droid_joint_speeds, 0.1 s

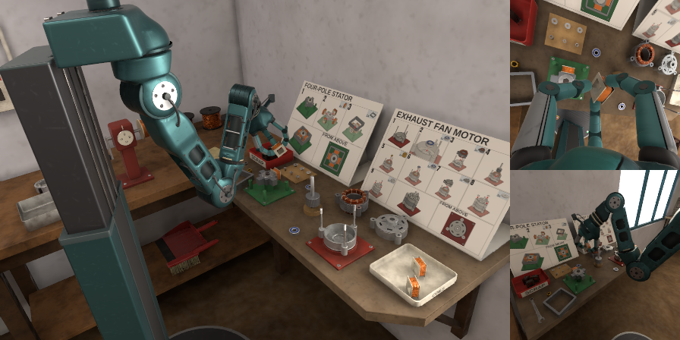R joints -35 16 140 26 -111 127, 400 237 200, 47 6 -88, 12 -99 -1, 29, tips 0 -15 148, 23 14 152, -23 14 152. Torso joints 680. Base. Camera 170 -848 732, 12 87 -49, 98 -19 -9

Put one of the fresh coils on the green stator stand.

[-0.70, 0.34, -0.47, -0.24, -0.05, 0.20, 0.90, 0.000, 0.000, 0.000, 0.000, 0.000, 0.000, 0.000, 0.000, 0.000, 0.000, 0.000, 0.000, 0.00]
